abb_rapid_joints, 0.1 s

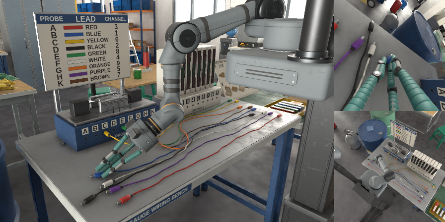R joints 33 -96 99 82 12 -64 108, 414 417 21, 29 76 -59, 21 55 81, 18. Torso joints 978. Base. Camera -257 768 480, 69 -65 -33, -69 -73 0
MoveAbsJ [32.9,-96.5,98.7,82.2,11.7,-64.5,107.5], vmax, fine, tool0;
g_MoveTo 17.8;
Set_torso [977.6];
Set_base [0.0,0.0,0.0];

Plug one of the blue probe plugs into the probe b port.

MoveAbsJ [33.3,-96.9,97.7,83.3,11.9,-64.2,107.4], vmax, fine, tool0;
g_MoveTo 0.0;
